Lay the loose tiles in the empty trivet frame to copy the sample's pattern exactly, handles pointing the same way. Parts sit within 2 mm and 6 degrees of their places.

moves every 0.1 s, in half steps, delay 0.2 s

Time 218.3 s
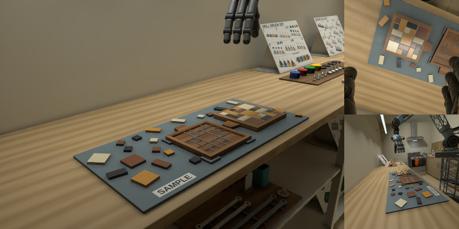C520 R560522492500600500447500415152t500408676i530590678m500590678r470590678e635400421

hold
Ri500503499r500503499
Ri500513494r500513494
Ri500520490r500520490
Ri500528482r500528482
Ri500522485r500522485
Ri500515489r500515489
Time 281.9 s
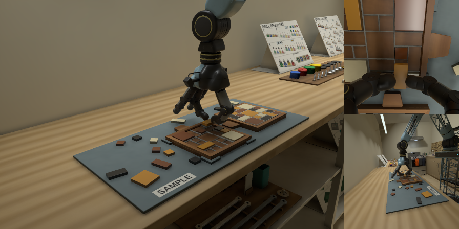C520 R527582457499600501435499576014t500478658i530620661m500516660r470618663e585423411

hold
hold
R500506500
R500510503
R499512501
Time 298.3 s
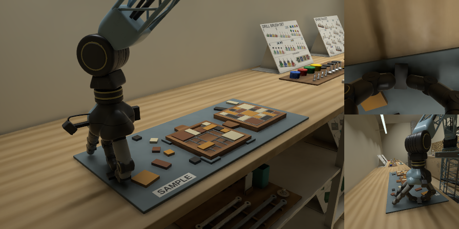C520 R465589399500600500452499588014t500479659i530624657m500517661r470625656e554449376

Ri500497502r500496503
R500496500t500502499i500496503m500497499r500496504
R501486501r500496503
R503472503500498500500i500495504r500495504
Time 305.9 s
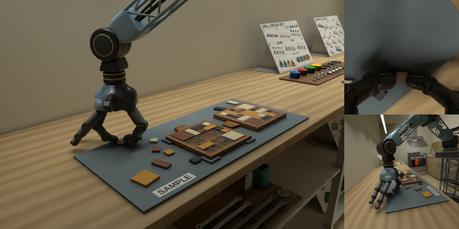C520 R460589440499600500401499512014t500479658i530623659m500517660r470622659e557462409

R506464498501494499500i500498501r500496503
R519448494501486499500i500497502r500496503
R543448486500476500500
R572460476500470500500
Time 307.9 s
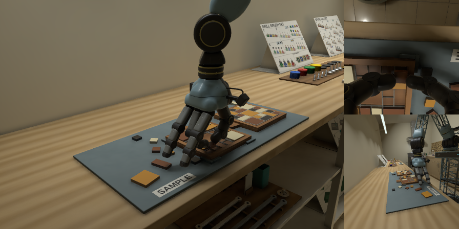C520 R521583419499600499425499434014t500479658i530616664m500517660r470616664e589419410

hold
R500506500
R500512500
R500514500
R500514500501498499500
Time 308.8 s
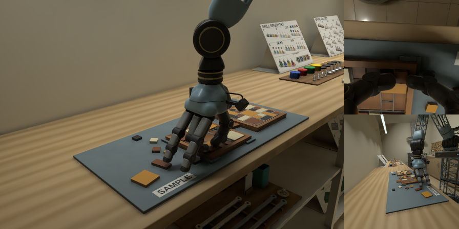C520 R521586419500600500425500434014t500479658i530616664m500517660r470616664e587421411

Rm500499500
R500496500t500501500m500499500
R500486500t500499500m500501500
R497474497
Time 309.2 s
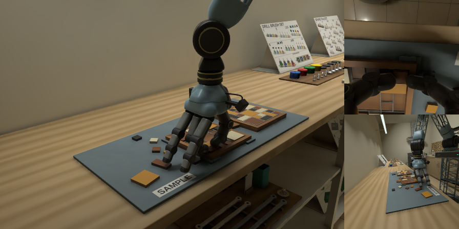C520 R521586419500600500425500434014t500479658i530616664m500517660r470616664e587421410

R481466488500498500500t500498500m500502500
R460466474500494500500t500496500i500504497m500505500r500503497
R435476457500492500500t500493500i500506495m500508500r500506496
R418488447500490500500t500490500i500507494m500511500r500507495
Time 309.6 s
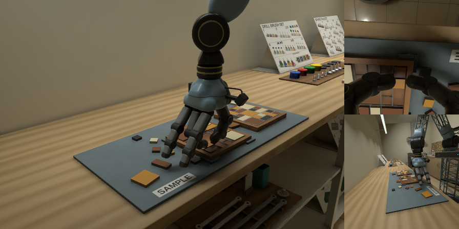C520 R519580417500600500426500433017t500478658i530616664m500518660r470616664e588419408

R410496444500490500500t500488501i500506495m500512500r500505496
R410500441499488501500t500491500m500510500r500502498
R410500441499488501500
R413502444500490500500r500504496
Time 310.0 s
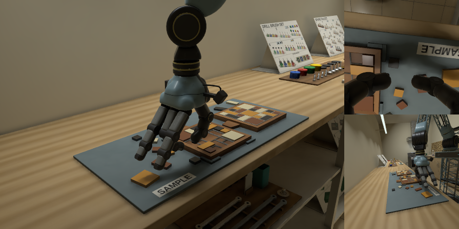C520 R502578407500600500431500428038t500468658i530623658m500530660r470623659e580425404

R424508450501490501500
R439512458500492503500
R460516474500494503500
R478516487499496501500
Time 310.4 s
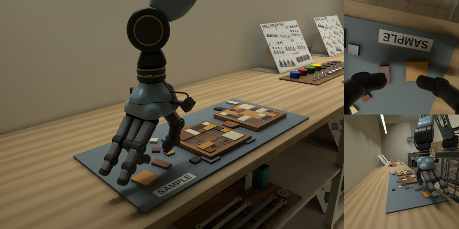C520 R486579396500600500436500423047t500464658i530624657m500534660r470622660e570433399

R490512495
hold
R503500500501500501500
hold
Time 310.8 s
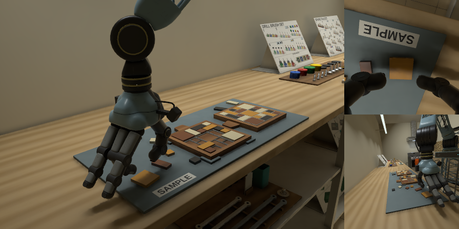C520 R481582393500600499438499421047t500464658i530624657m500534660r470622660e568436399

hold
R500516500
R500530500
R500534500
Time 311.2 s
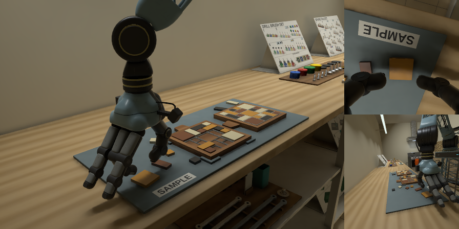C520 R481582393499600500438499421047t500464658i530624657m500534660r470622660e568436398

R500526500
R501516501
R501510501
hold
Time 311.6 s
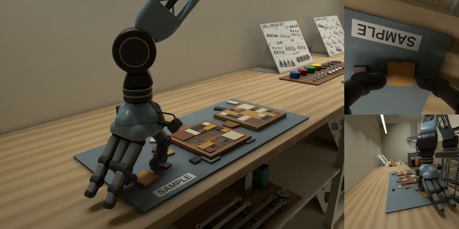C520 R481588393500600500438499421047t500464658i530624657m500534660r470622660e565439398

hold
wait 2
Rt500503500m500496500r500503497
Rt500504500m500495500
Rm500495500
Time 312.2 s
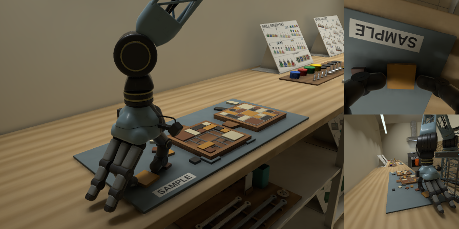C520 R481589393499600500438499421046t500464658i530624657m500534660r470622660e565439398

Rt500504500m500495500
Rt500506500m500495500
Rt500501500m500499500
Rt500501499i500498502m500498499r500502498
Ri500495504r500501499
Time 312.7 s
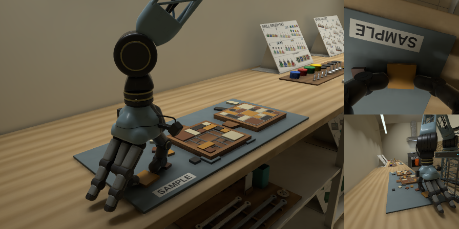C520 R481589393499600500438499421038t500468659i530624657m500529661r470621661e565439399

Ri500494505r500500499
Ri500494505r500501499
R500494500
R500482500i500497502r500503498
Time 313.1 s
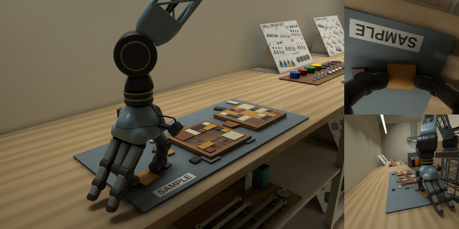C520 R481589393499600500438499421038t500467658i530619662m500529660r470617664e565439399

R504466504
R513450515500502500500
R529448533500506500500
R546458555500508500500
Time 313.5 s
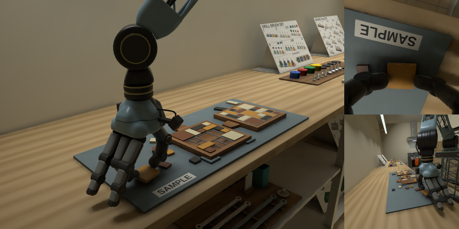C520 R482583394499600500438500422038t500467658i530616664m500529660r470619662e568435399

R562478573499508499500
R568492579499506499500
R569498580499508499500
R568498579500508500500
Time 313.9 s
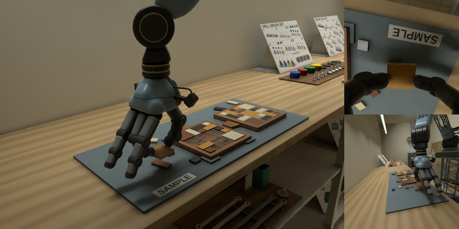C520 R494577407499600499434499425038t500467658i530616664m500529660r470620661e578428405

R568500579500508500500
R568500579500508497500
R568500579500508497500
R568502579501508499500
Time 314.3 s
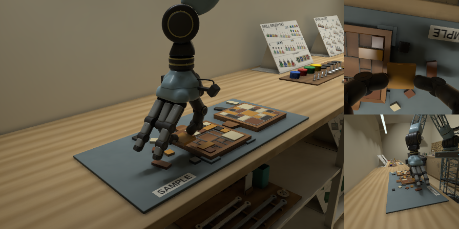C520 R508577423499600499430499429038t500467658i530616664m500529660r470620661e586423413

R562508573500508500500
R550516560500506500500
R534524542499506499500
R519526521
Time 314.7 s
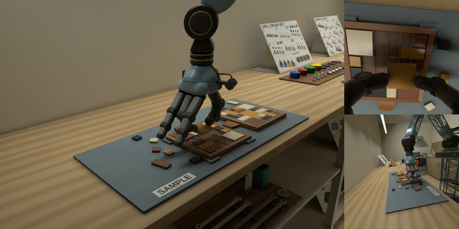C520 R520579438499600499426499433038t500467658i530616664m500529660r470620661e593421420

R508518509501502499500
hold
hold
hold
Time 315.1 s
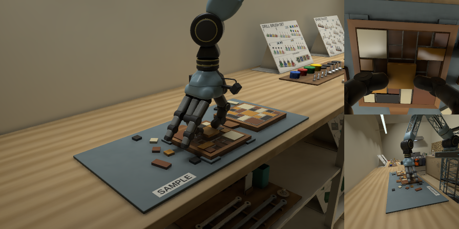C520 R523583441500600499425500434038t500467658i530616664m500529660r470620661e593423422

hold
R500506500
R501512501
R501516501500500503500
R500514500
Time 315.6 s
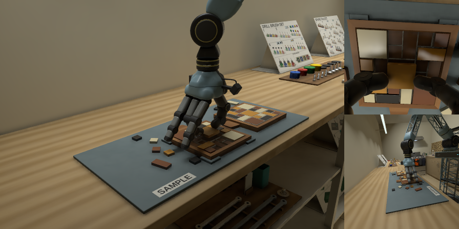C520 R523583441500600500425500434038t500467658i530616664m500529660r470620661e592424422

R501510499
R500506500
hold
hold
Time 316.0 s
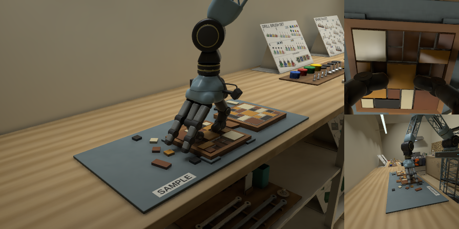C520 R523586441499600500425499434038t500467658i530616664m500529660r470620661e591425423

R500498500r500499500
R500496500t500501500m500499500r500499500
R500486500t500499500m500501500r500501500
R501474504r500501500
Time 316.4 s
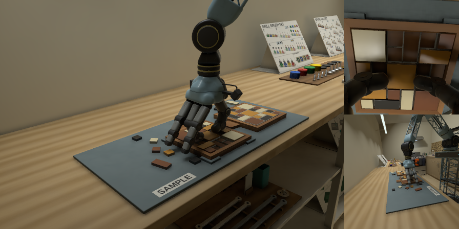C520 R523586441499600500425499434038t500467658i530616664m500529660r470618662e591425423

R507464520500498500500t500498500m500502500r500501500
R514464543499494499500t500496500i500504497m500505500r500502498
R520474571499490499500t500497500i500506495r500503497
R526488589500486500500i500507495r500503497
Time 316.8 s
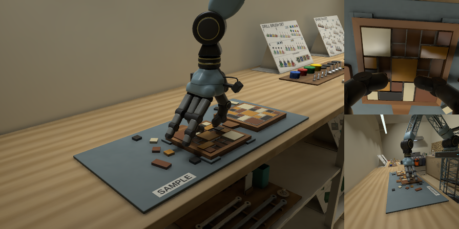C520 R524580445499600500426499433042t500466658i530616663m500531660r470620661e596422424

R531498598500486500500i500505496
R532500600500486500500i500503497
R530500599500488500500r500505496
R530500599500488500500i500504496
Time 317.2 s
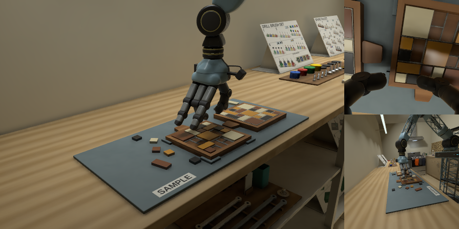C520 R530578465499600499433499426047t500464658i530622659m500534660r470619662e603424434

R530500599500486500500i500505496r500505496
R532500600500486500500r500504496
R530500599500486500500i500504496
R528502595503488500500
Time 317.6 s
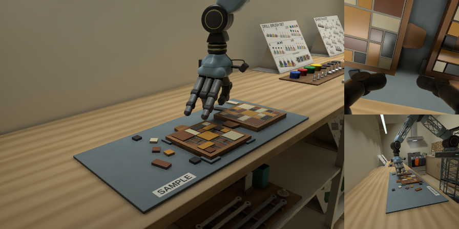C520 R536578485500600499441499419047t500464658i530623658m500534660r470623658e610429445

R526508584503488500500i500501499
R521512569500490500500
R514516546500492500500
R507518523
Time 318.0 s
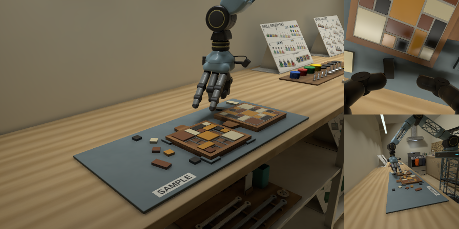C520 R541579503500600499448499414047t500464658i530625656m500534660r470625656e615435454

R501512507503498500500
hold
hold
R501500499500500500500
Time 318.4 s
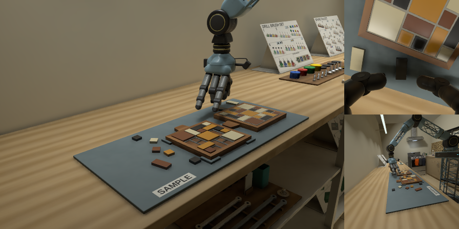C520 R542582506500600499450499413047t500464658i530625656m500534660r470625656e615438456

Rt500501500m500499500
R501508499t500504500m500495500
R500518497t500508500m500492500
R500524497t500510500m500489500
R500524500t500506500m500495500
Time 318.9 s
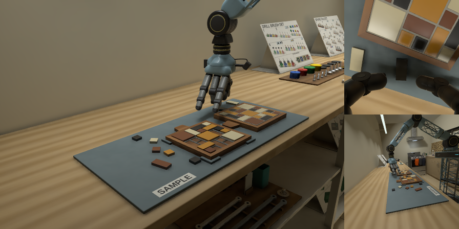C520 R543584506500600499450499413040t500467658i530625656m500531660r470625656e614438456

R501520501t500504500m500495500
R500516500t500502500
R500510500t500502500
R500506500t500500499
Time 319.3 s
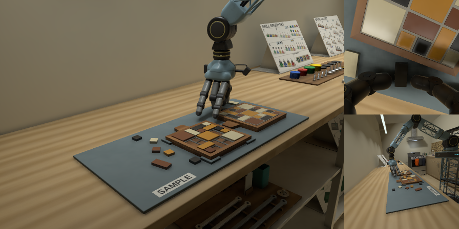C520 R542588506500600499450499413027t500473658i530625656m500523660r470625656e613441457

Rt500500499i500497503m500497499r500497503
Rt500501500i500499500m500499500r500500501
Rt500501500i500499501m500498499
Rt500502500i500500499m500501500
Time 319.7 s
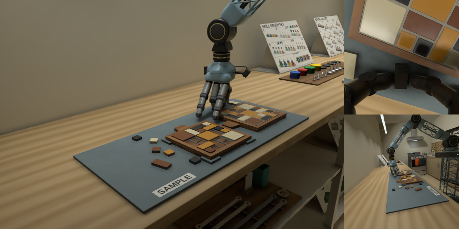C520 R542589506500600499450499413024t500474658i530624657m500521660r470624658e613441458

Rm500498500
Rt500505500m500495500
Rt500505500m500495500
R500502500m500495500
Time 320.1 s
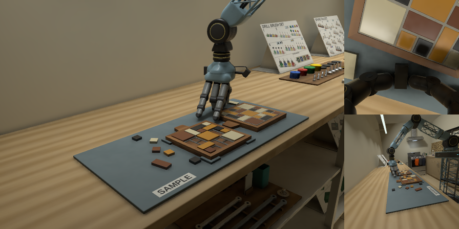C520 R542589506500600499450499413021t500475658i530620661m500520660r470624658e613441458

Rt500504500m500495500
Rt500499500m500499500
Rt500500499i500504497m500498499r500499500
Ri500502498r500498502
R500498500t500502499i500501499m500497499r500498502
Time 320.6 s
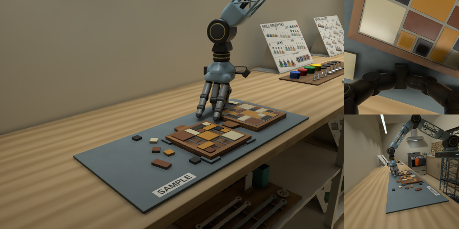C520 R542589506500600499450499413014t500479658i530619662m500516661r470623658e613441458

R500486500
R500472497i500496503r500499500
R495454486500502500500
R488444468500506500500i500496503
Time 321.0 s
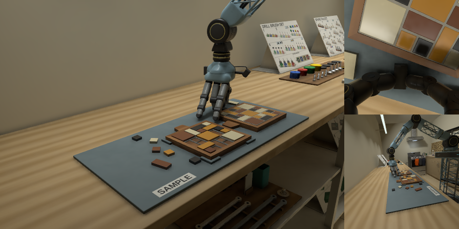C520 R542587506500600499450499413014t500478658i530621660m500516660r470621661e614440457

R472454439500510500500r500497502
R463472413500512500500
R455488398500512500500
R455496395499512499500
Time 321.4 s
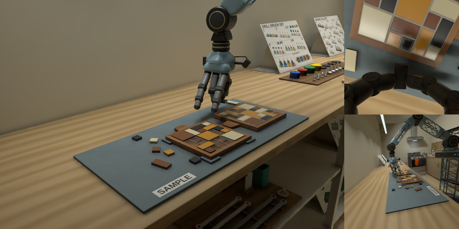C520 R539578497499600500446499416014t500478658i530617663m500516661r470618662e612432449

R458498396499512499500
R458500396499510499500
R456498397500510500500
R456500397499512501500
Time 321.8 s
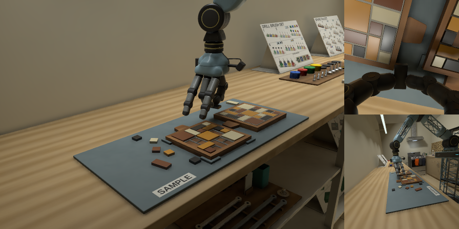C520 R530577475500600500439500421014t500478658i530616664m500516661r470616664e604427438

R456500397499512501500
R456500397500512500500
R455500395500510500500
R458504398500510500500
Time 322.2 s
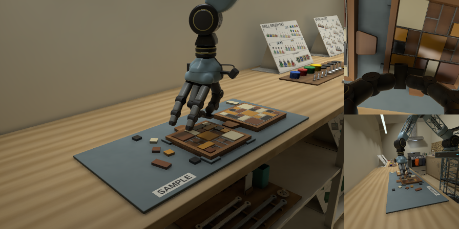C520 R521577454499600500432499426014t500478658i530616664m500516661r470616664e596424427

R464512414500510500500
R473520430497510500500
R483524457497508500500
R491522481
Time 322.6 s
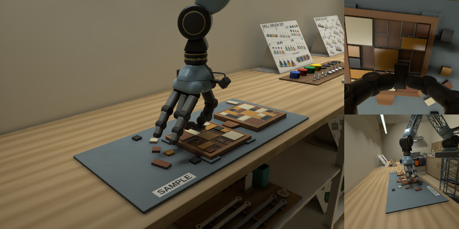C520 R513579435500600500427500432014t500478658i530616664m500516661r470616664e588424418

R498514494
hold
hold
hold
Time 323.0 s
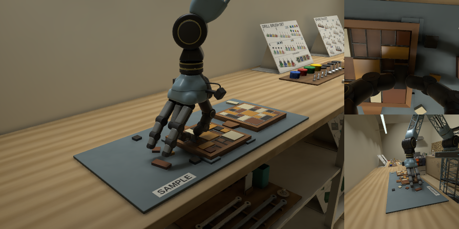C520 R511583431500600499425499434014t500478658i530616664m500516661r470616664e586426417

R500504500501502501500
R500510500
R499514499
R499514501
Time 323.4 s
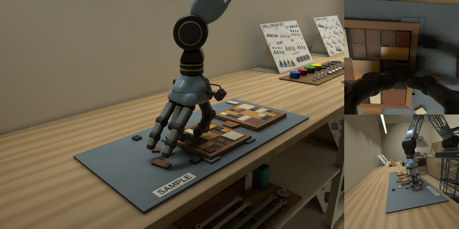C520 R511584431499600500425499434014t500478658i530616664m500516661r470616664e585426417

R500510500
hold
R500500500
hold
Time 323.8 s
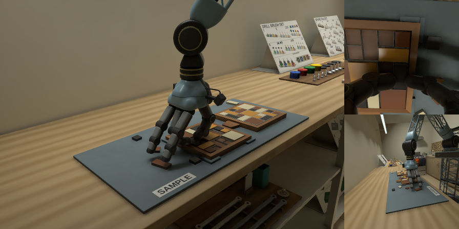C520 R511586430499600500424499434014t500478658i530616664m500516661r470616664e584427417

hold
hold
Rt500501500m500498499
R500496500t500500501m500499500
R500488500t500499500m500501500
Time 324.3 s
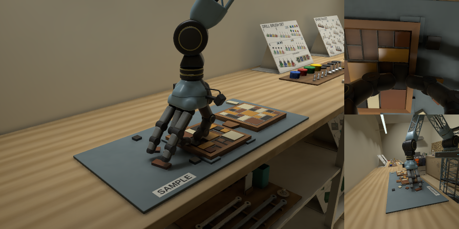C520 R511586431499600500425499434014t500478658i530616664m500516661r470616664e584427417

R500478497
R489468488501496499500t500498499m500502500
R476466473501490499500t500496500i500504497m500506500r500504497
R456474454500484500500t500497500i500506495r500506495
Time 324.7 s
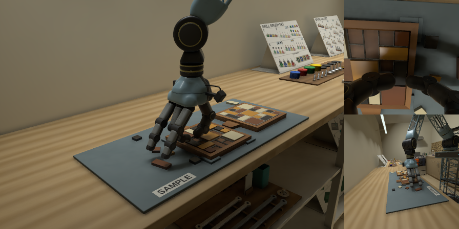C520 R510582430499600500425499434016t500478658i530616664m500517661r470616664e586425416

R444486440500482500500t500499500i500507495r500507494
R436496434499482499500i500505496r500506496
R437502433500482500500
R447508443500484500500i500501499
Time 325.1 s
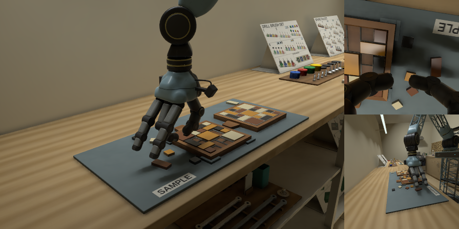C520 R500578419500600500434500425023t500475658i530623658m500522661r470622658e581427411

R457512452500486500500
R472516471500488500500
R485516486499492501500i500503497
R496510496499496501500
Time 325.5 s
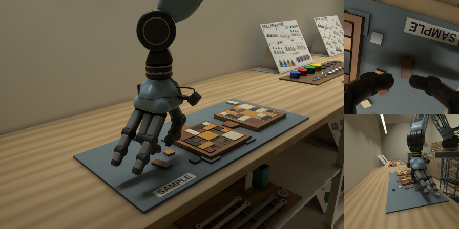C520 R491581409500600500442500419023t500476658i530622660m500522661r470624657e575432407

hold
hold
hold
hold
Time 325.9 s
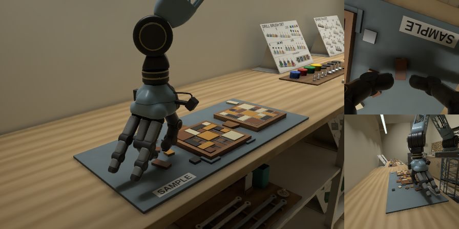C520 R490582408500600499443499418023t500475658i530622660m500522661r470624657e574433408

hold
R500514503
R500528503
R501536501
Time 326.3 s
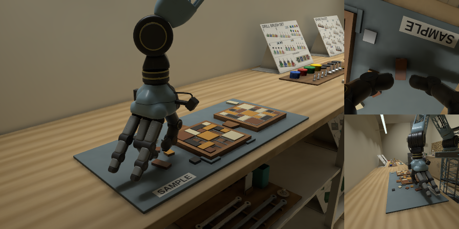C520 R490583408500600499443499418023t500475658i530622659m500522661r470624657e574433408

R500528500501500501500
R501516499
R500508500
hold
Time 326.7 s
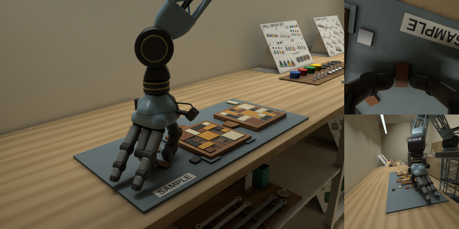C520 R490589409500600500443500418023t500475658i530622659m500522661r470624657e571436408

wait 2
Rt500504500i500503497m500496499
Rt500505500m500494499
hold
Rt500504500i500503497m500495500
